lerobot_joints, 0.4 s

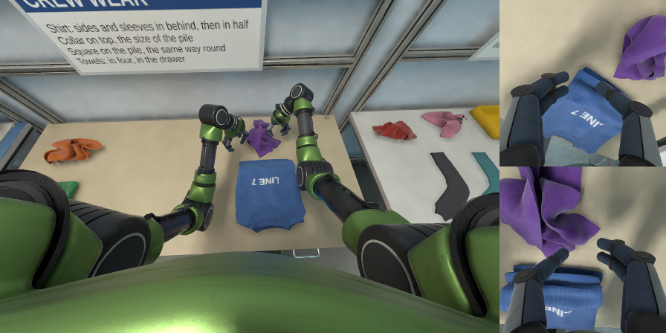R joints -4 37 67 41 -108 90, 658 -114 903, 0 0 -100, 27 -96 0, 41, tips 0 -30 146, 12 29 146, -12 28 146. L joints -11 13 115 26 -96 147, 533 86 963, 0 0 -100, 59 -81 0, 41, tips 0 29 146, 12 -28 146, -12 -29 146. Torso joints 620. Base. Head 3 63. Camera 98 3 1605, 45 2 -89, 5 -100 0
{"right_j1.pos": -3.9, "right_j2.pos": 36.7, "right_j3.pos": 67.1, "right_j4.pos": 41.1, "right_j5.pos": -108.1, "right_j6.pos": 89.9, "right_grip.pos": 33, "right_thumb_x.pos": 0.0, "right_thumb_y.pos": -29.6, "right_thumb_z.pos": 145.5, "right_index_x.pos": 11.5, "right_index_y.pos": 28.8, "right_index_z.pos": 146.3, "right_middle_x.pos": -11.5, "right_middle_y.pos": 28.4, "right_middle_z.pos": 146.5, "left_j1.pos": -10.8, "left_j2.pos": 13.4, "left_j3.pos": 114.9, "left_j4.pos": 26.1, "left_j5.pos": -96.1, "left_j6.pos": 147.0, "left_grip.pos": 32, "left_thumb_x.pos": 0.0, "left_thumb_y.pos": 29.2, "left_thumb_z.pos": 145.6, "left_index_x.pos": 11.5, "left_index_y.pos": -28.2, "left_index_z.pos": 146.5, "left_middle_x.pos": -11.5, "left_middle_y.pos": -28.7, "left_middle_z.pos": 146.4, "t1.pos": 619.8, "forward.pos": 0.0, "left.pos": 0.0, "turn_left.pos": 0.0, "pan.pos": 2.9, "tilt.pos": 62.9}

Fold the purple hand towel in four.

{"right_j1.pos": -3.8, "right_j2.pos": 35.7, "right_j3.pos": 67.8, "right_j4.pos": 41.0, "right_j5.pos": -104.3, "right_j6.pos": 94.2, "right_grip.pos": 28, "right_thumb_x.pos": 0.0, "right_thumb_y.pos": -27.5, "right_thumb_z.pos": 145.5, "right_index_x.pos": 11.5, "right_index_y.pos": 26.8, "right_index_z.pos": 146.3, "right_middle_x.pos": -11.5, "right_middle_y.pos": 26.4, "right_middle_z.pos": 146.5, "left_j1.pos": -10.8, "left_j2.pos": 13.3, "left_j3.pos": 114.8, "left_j4.pos": 26.1, "left_j5.pos": -96.0, "left_j6.pos": 146.9, "left_grip.pos": 32, "left_thumb_x.pos": 0.0, "left_thumb_y.pos": 29.3, "left_thumb_z.pos": 145.6, "left_index_x.pos": 11.5, "left_index_y.pos": -28.3, "left_index_z.pos": 146.4, "left_middle_x.pos": -11.5, "left_middle_y.pos": -28.8, "left_middle_z.pos": 146.3, "t1.pos": 619.8, "forward.pos": 0.0, "left.pos": 0.0, "turn_left.pos": 0.0, "pan.pos": 2.9, "tilt.pos": 62.9}
